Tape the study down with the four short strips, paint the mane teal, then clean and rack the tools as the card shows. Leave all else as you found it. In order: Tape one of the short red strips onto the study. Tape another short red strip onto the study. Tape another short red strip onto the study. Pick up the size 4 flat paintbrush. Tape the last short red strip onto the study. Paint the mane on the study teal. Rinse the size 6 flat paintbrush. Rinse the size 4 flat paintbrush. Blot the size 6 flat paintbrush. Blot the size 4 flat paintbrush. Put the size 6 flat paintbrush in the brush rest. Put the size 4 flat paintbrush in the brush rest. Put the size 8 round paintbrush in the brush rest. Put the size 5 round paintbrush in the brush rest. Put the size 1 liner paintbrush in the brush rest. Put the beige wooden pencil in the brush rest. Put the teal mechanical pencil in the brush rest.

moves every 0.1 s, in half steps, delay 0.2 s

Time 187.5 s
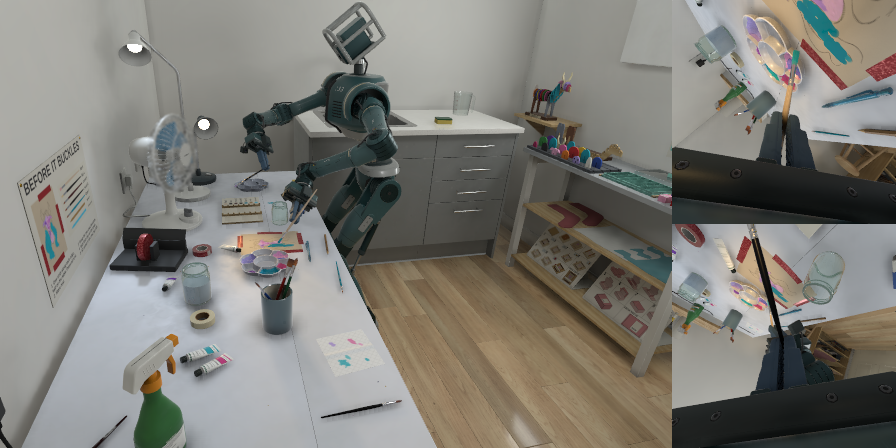C525 R441620632530564429550553569004e445591742 L473646575485549414580558518007e541586591

L519532506
L518524503
L521514506
L527508509500500498500
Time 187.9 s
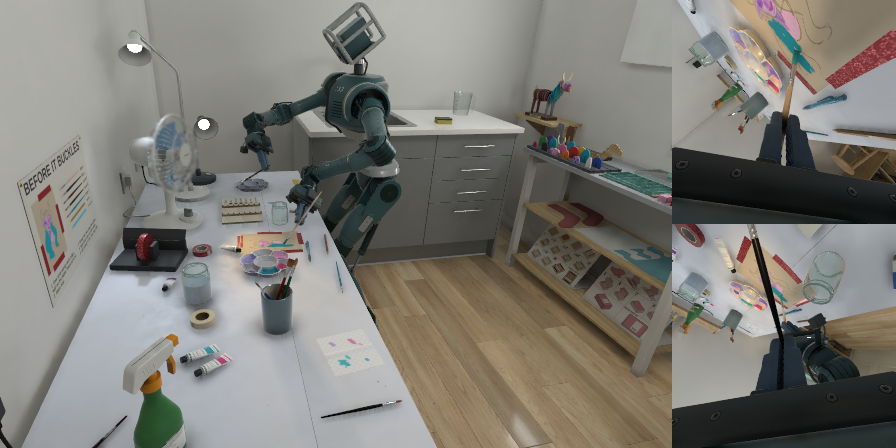C525 R441620632530564429550553569004e445591742 L476652579485548414579558518007e541589592

L532506512
L531502510
L523492506
L509482506
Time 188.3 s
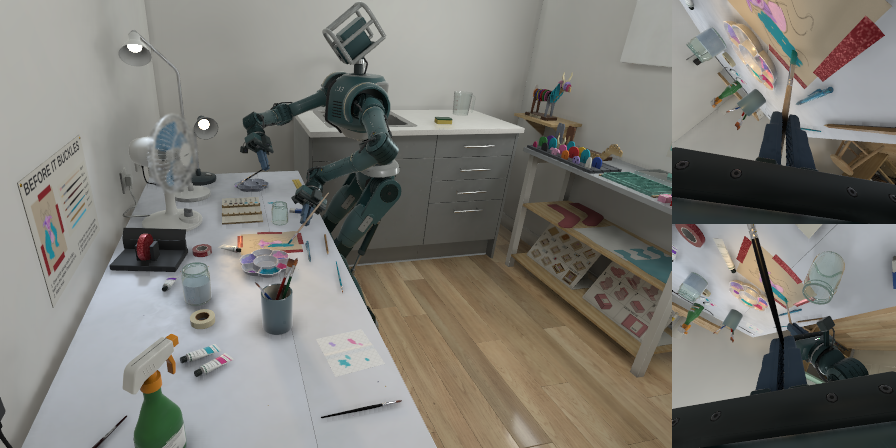C525 R441620632530564429550553569004e445591742 L482652581484547413579559517007e543587592

L481482513
L456490520
L442496526
L447498525
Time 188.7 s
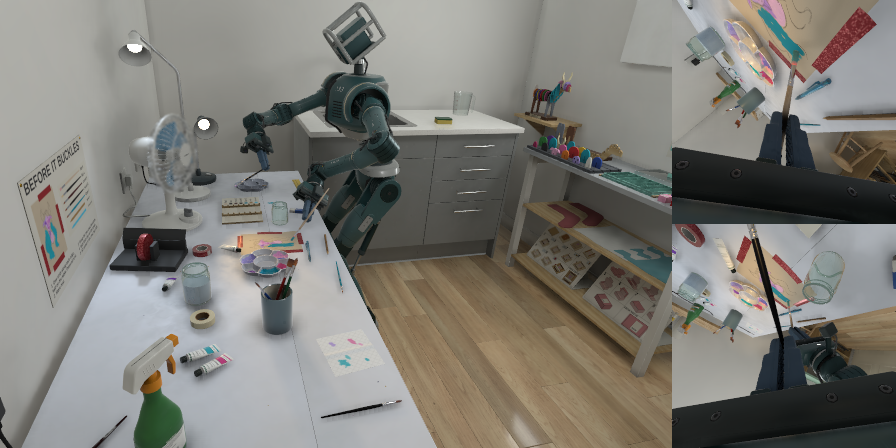C525 R441620632530564429550553569004e445591742 L479649584485549414580557518007e542588592

L474504520
L502512509
L518518503
L518520501
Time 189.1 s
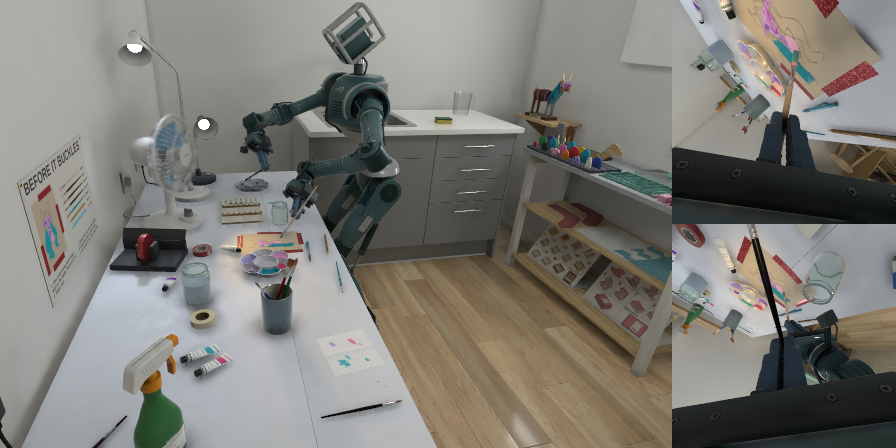C525 R441620632530564429550553569004e445591742 L473650588485548414580557518007e537595594

L518512503
L518506503
L516494501
L511480496
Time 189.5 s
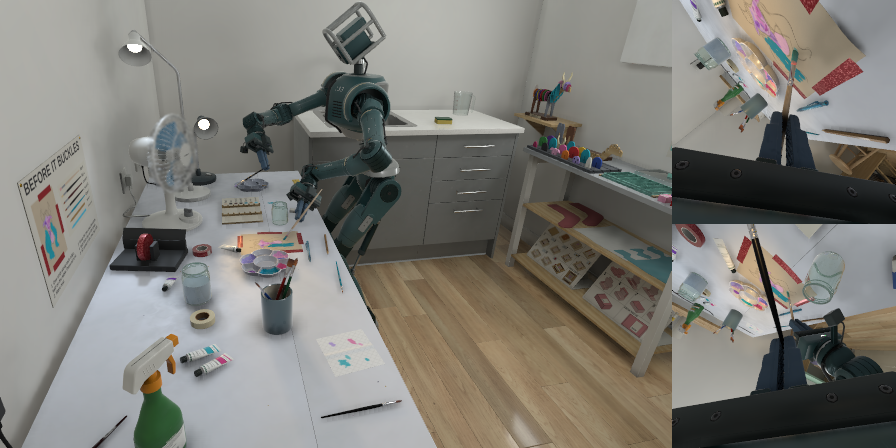C525 R441620632530564429550553569004e445591742 L476652588484547413579559518007e539594594

L499466473
L488462447
L483472426
L484486413
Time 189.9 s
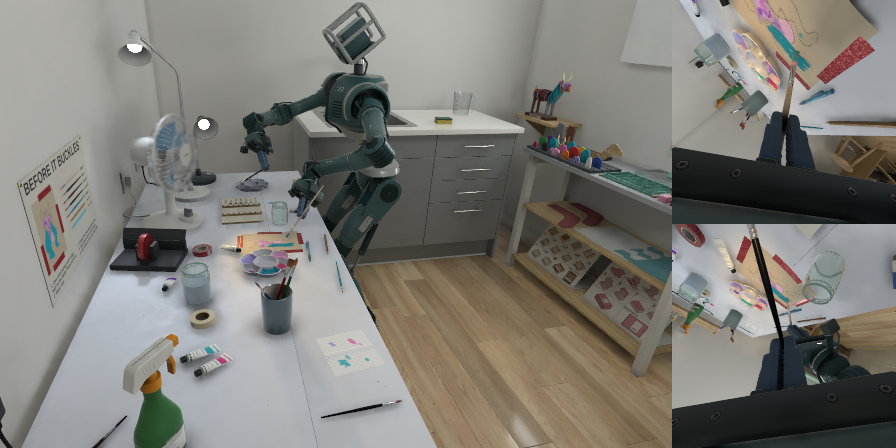C525 R441620632530564429550553569004e445591742 L476646583485548414580557518007e541588592

L485494408
L486496404
L486498404
L486498404
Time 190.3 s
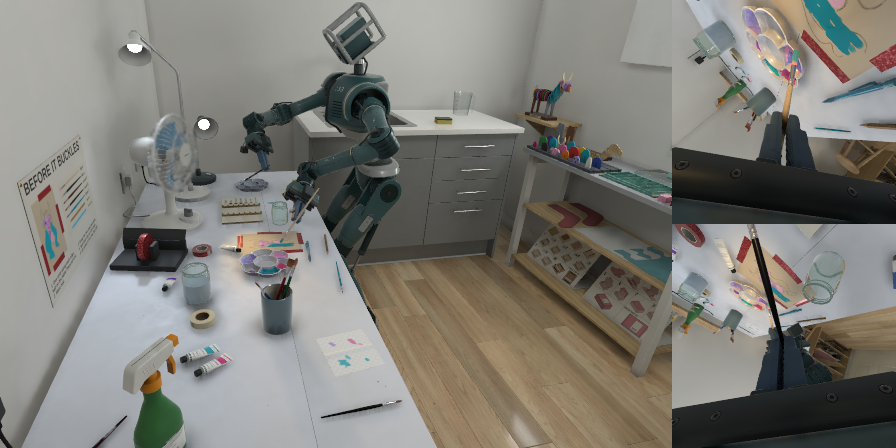C525 R441620632530564429550553569004e445591742 L473644563485548414580557518007e544581591

L486498404
L484498403
L483498405
L486502412
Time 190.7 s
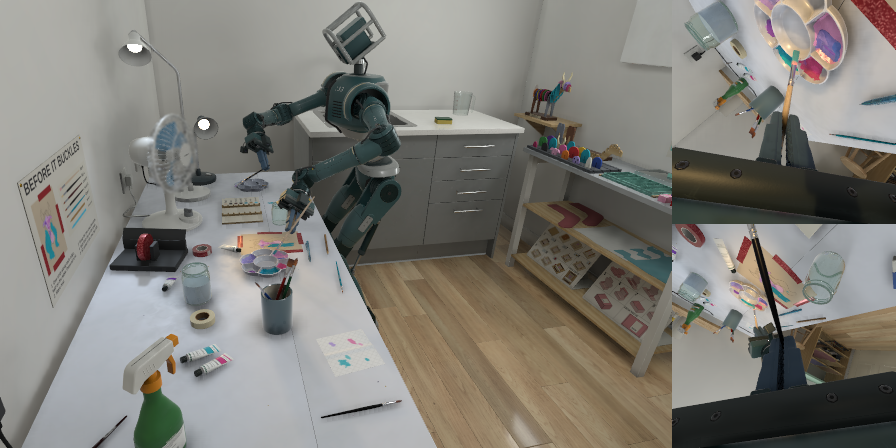C525 R441620632530564429550553569004e445591742 L470644542485548414580557518007e544580590

L490520445
L495540481e483520503
L498542502e485518503
L500528502e491512502
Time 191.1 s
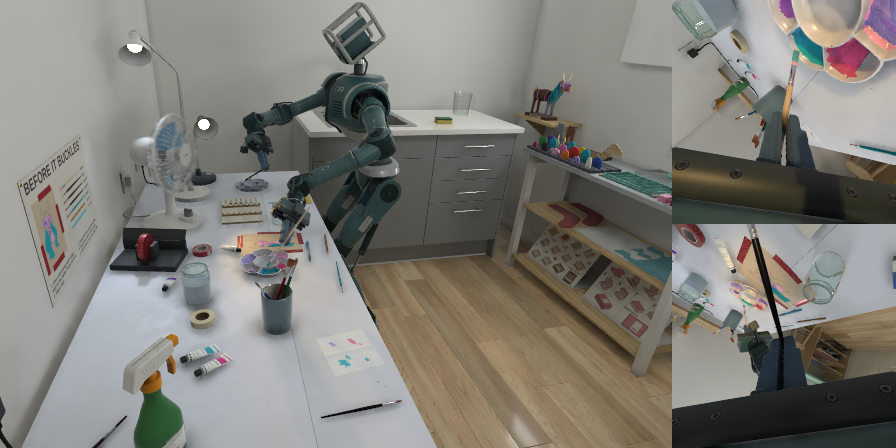C525 R441620632530564429550553569004e445591742 L468648530485548414580557518007e540584591

L502516502502500500500
hold
hold
hold
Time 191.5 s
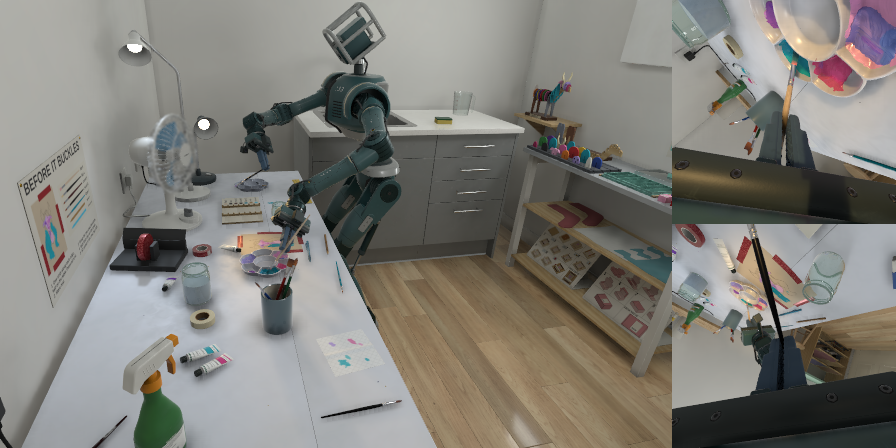C525 R441620632530564429550553569004e445591742 L468651530485548414580558518007e539585591

hold
hold
hold
hold
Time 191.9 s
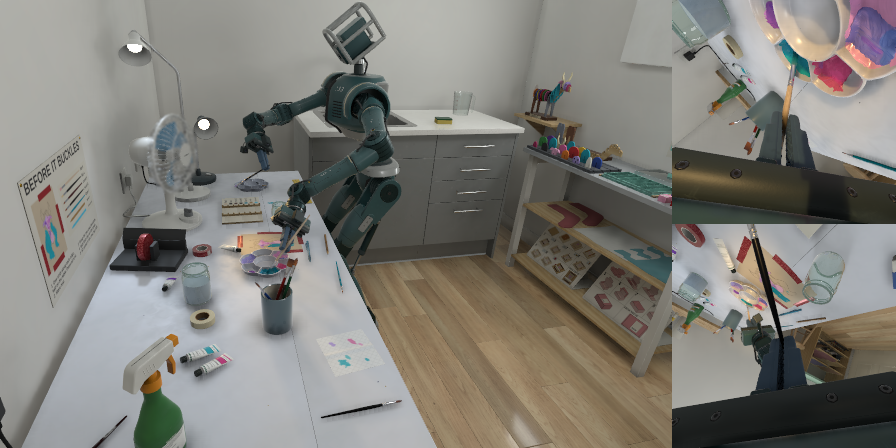C525 R441620632530564429550553569004e445591742 L468651530485548414580558518007e539585591

hold
hold
hold
L500474500
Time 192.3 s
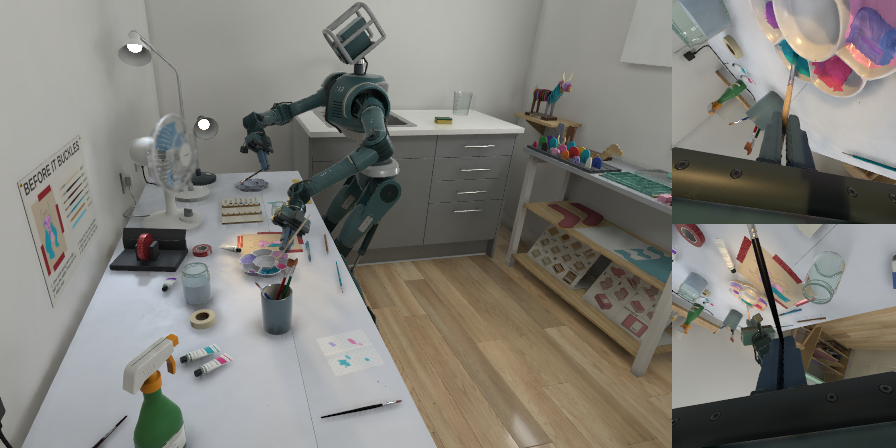C525 R441620632530564429550553569004e445591742 L468651530485548414580558518007e539585591

L499450508
L497456540
L493486578
L494504597
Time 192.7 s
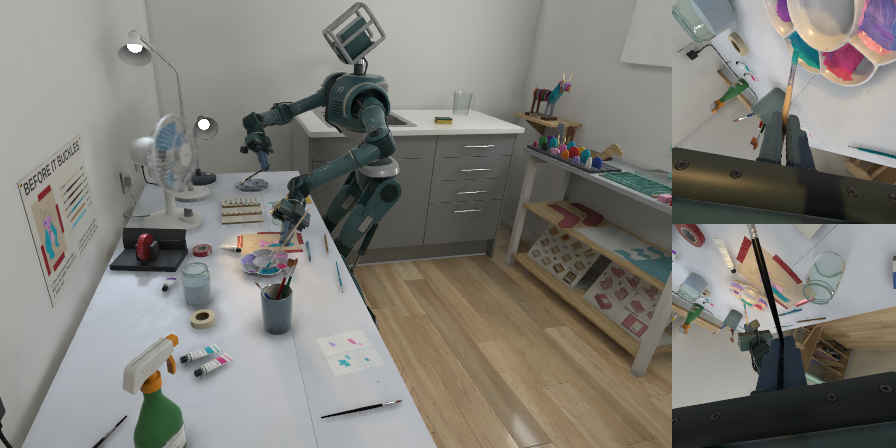C525 R441620632530564429550553569004e445591742 L468644534485549414580557518007e542581590

L494508599
L493508600
L493508600
L494506599
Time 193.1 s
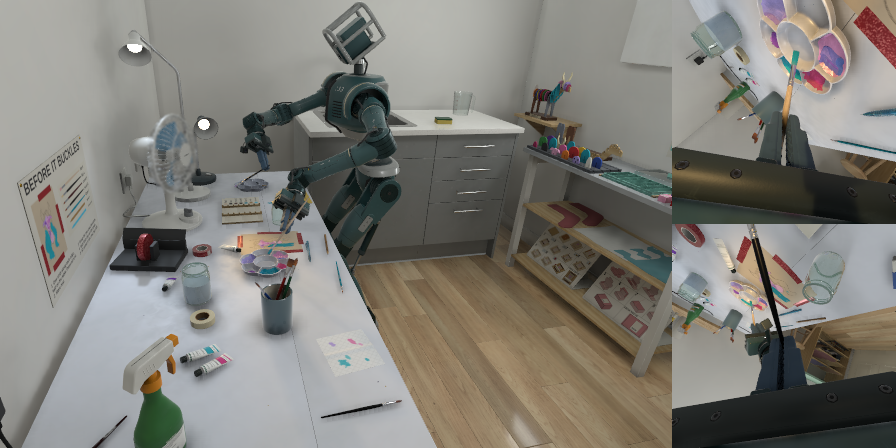C525 R441620632530564429550553569004e445591742 L466645554485549414580557518007e541584591

L495508593
L505520560
L514532523
L518532503
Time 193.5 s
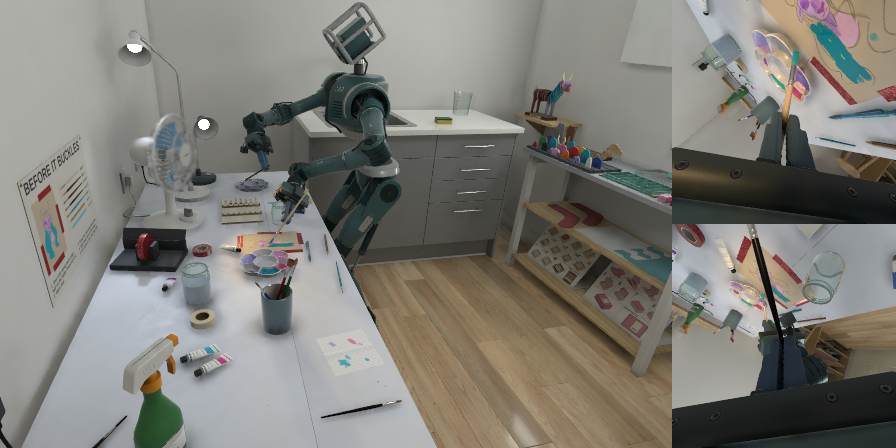C525 R441620632530564429550553569004e445591742 L466647572485549414580558519007e537590592

L518524503
L526514503
L538508503
L544506502
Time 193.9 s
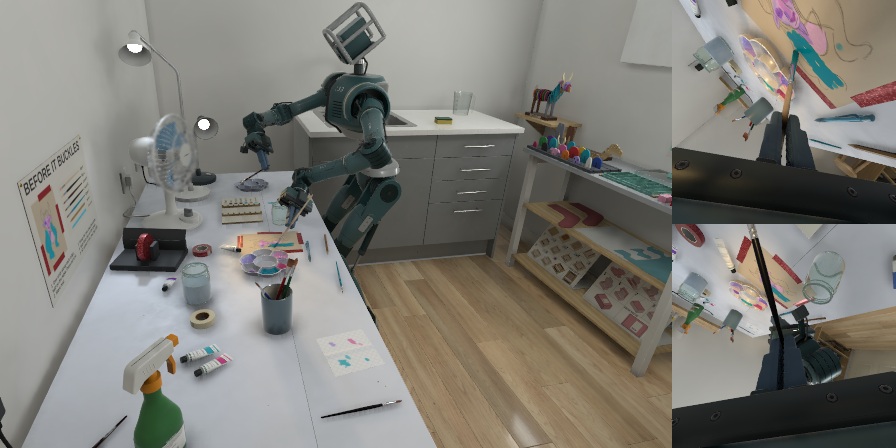C525 R441620632530564429550553569004e445591742 L470652573484548414579559518007e539591592

L542502504
L530492502
L515482505
L491482525
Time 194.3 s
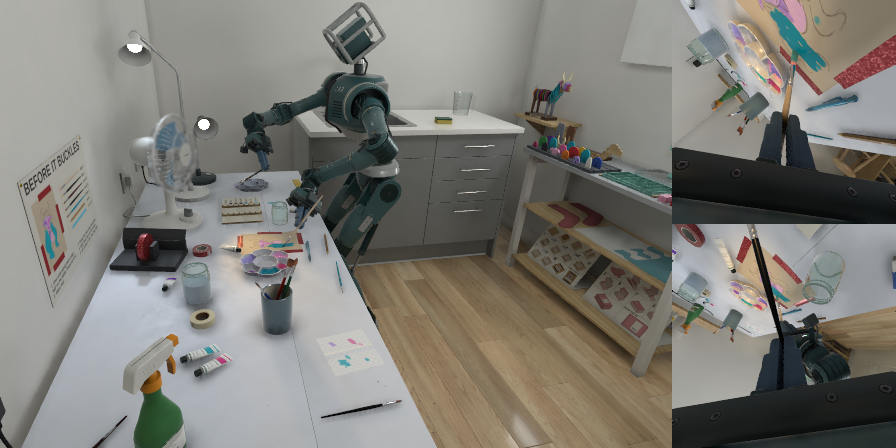C525 R441620632530564429550553569004e445591742 L478651574484548414579558518007e543586591

L474490550
L466496563e464546509
L469498557
L489504537
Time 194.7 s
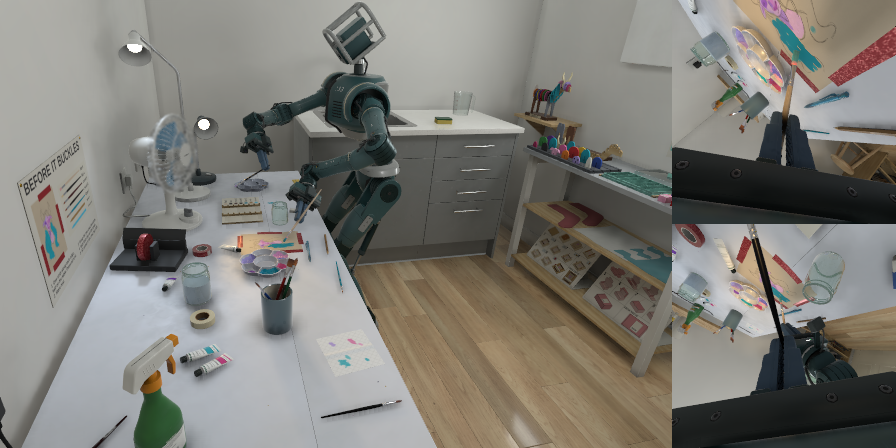C525 R441620632530564429550553569004e445591742 L474649583485549414580557519007e539590592

L509514516
L517518505
L518518503
L518512501
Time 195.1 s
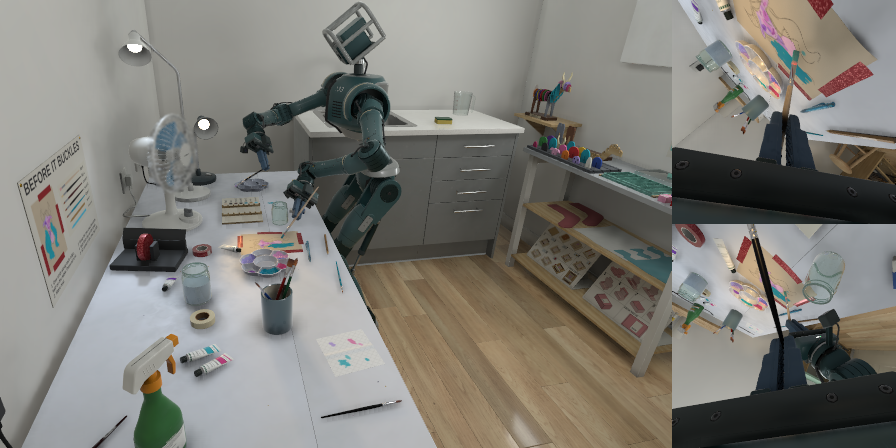C525 R441620632530564429549553569004e445591742 L474651588485549414580558519007e537594594

L520506502500500498500
L516494501
L509480496
L497466473
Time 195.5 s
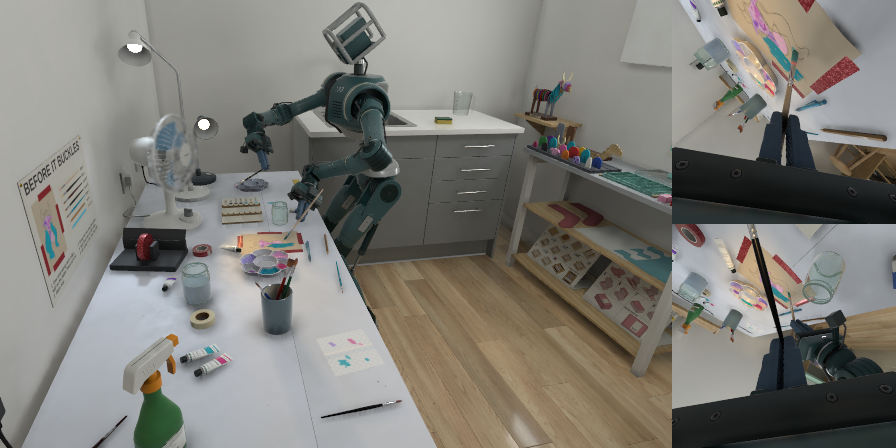C525 R441620632530564429550553569004e445591742 L476652588484548414579559518007e538594593

L488462447
L484472424
L484486412
L485494408
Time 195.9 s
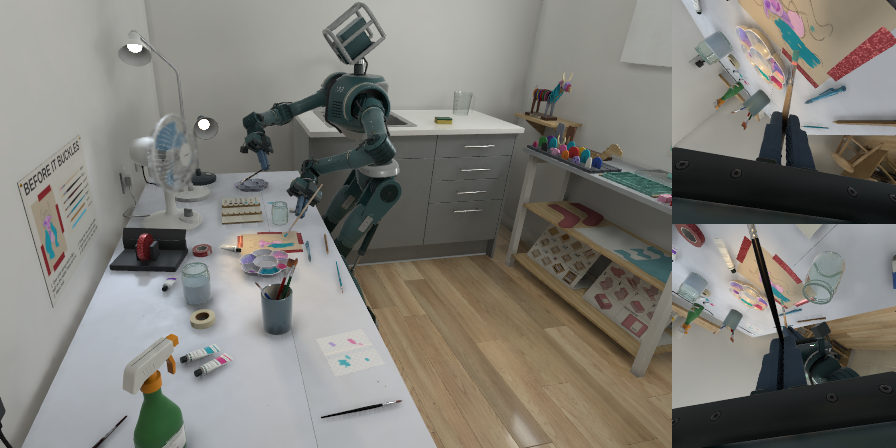C525 R441620632530564429550553569004e445591742 L476645581485549414580557519007e541588592

L485496406
L486496404
L486498404
L486498404
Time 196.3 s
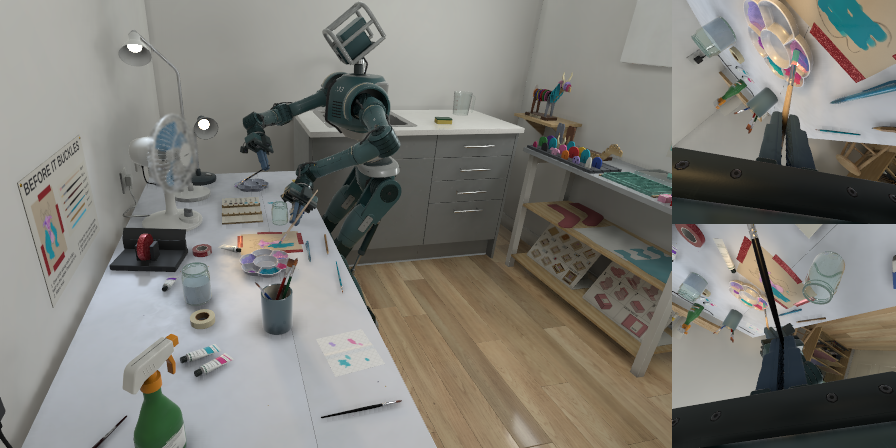C525 R441620632530564429550553569004e445591742 L472644558485549414580557519007e544580590

L486498404
L485498406
L486502412
L490522443
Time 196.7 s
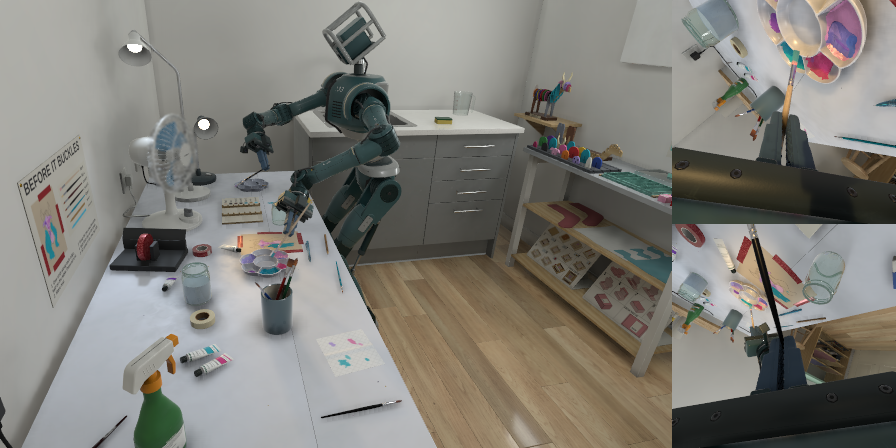C525 R441620632530564429550553569004e445591742 L469644537485548414580557518007e543580590

L495540481
L500540500
L500528502
L500516502
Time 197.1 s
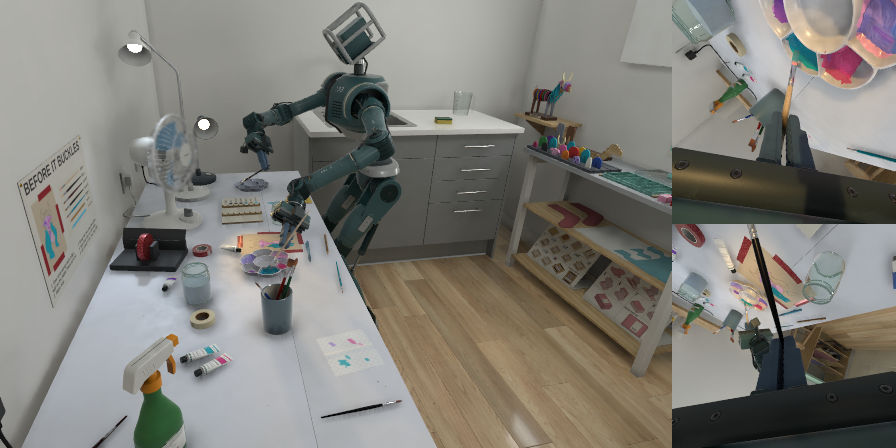C525 R441620632530564429550553569004e445591742 L468650530485548414580557518007e540585591

hold
L500504500502500500500
hold
hold
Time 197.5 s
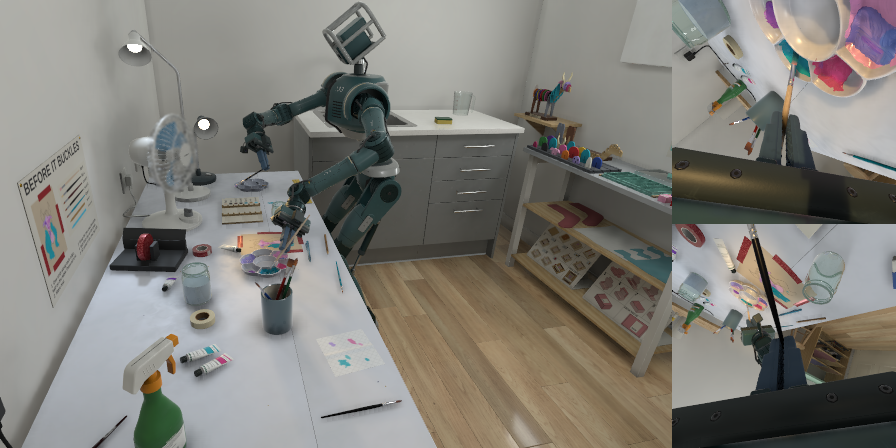C525 R441620632530564429550553569004e445591742 L468651530485548414580558518007e540586591

hold
hold
hold
L502504502
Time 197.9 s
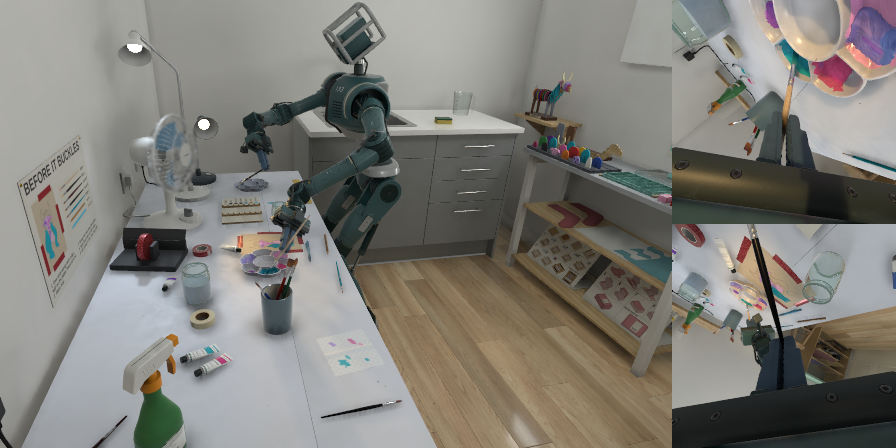C525 R441620632530564429550553569004e445591742 L468651530485548414580558518007e540586591

hold
hold
hold
L500474500
